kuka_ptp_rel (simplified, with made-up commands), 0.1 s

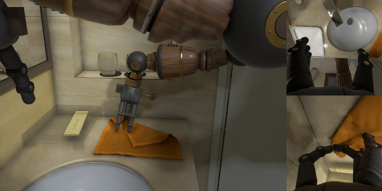R joints 25 11 62 3 -73 -96, 633 -382 35, 22 -15 -96, -2 99 -16, 1, tips 0 -13 129, 23 79 145, 0 6 132, -23 81 144. L joints 54 0 62 0 -115 90, 700 237 313, 0 0 -100, 0 -100 0, 126, tips 0 76 145, 23 -74 147, 0 -74 147, -23 -74 147. Torso joints 905. Camera 484 522 445, 8 -94 -33, -100 -9 0

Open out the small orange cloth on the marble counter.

R: PTP_REL {A1 -0.03, A2 -0.14, A3 0.03, A4 -0.14, A5 -0.01, A6 0.07}
R: GRIP(17.0)
R: SET_thumb({thumb_x 0.0, thumb_y -7.1, thumb_z 1.5})
R: SET_index({index_x 0.0, index_y 6.7, index_z -4.4})
R: SET_middle({middle_x 0.0, middle_y 10.1, middle_z 1.5})
R: SET_ring({ring_x 0.0, ring_y 4.2, ring_z -3.0})
L: PTP_REL {A1 0.04, A2 0.00, A3 -0.10, A4 0.00, A5 0.05, A6 0.00}
